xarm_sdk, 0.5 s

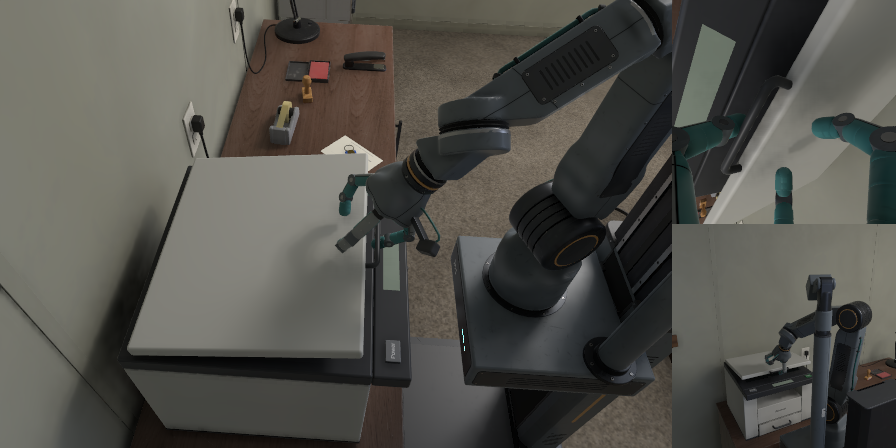R 408 89 368, 53 0 -84, 84 0 53, 63, tips 0 -44 142, 32 18 139, -33 19 139. Camera 420 573 960, 2 -64 -76, -100 -6 2
arm.set_servo_cartesian([407.7, 89.1, 368.4, 147.7, 0.1, 89.7])
arm.set_gripper_position(377)
arm.move_thumb(0.0, -43.7, 141.5)
arm.move_index(32.3, 18.4, 139.0)
arm.move_middle(-32.8, 18.7, 139.3)

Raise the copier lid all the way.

arm.set_servo_cartesian([428.8, 88.4, 374.4, 142.3, 0.2, 89.5])
arm.set_gripper_position(261)
arm.move_thumb(0.0, -29.5, 137.3)
arm.move_index(32.4, 18.3, 139.1)
arm.move_middle(-33.0, 18.7, 139.4)
